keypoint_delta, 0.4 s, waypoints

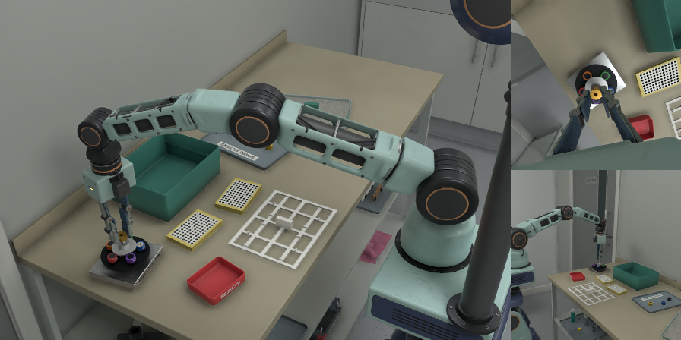R -335 925 1049, 0 100 0, 68 0 73, 24. Base. Camera 1035, -1 59 81, 100 3 0

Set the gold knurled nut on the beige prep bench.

R518483483491499513498501487 B500500500
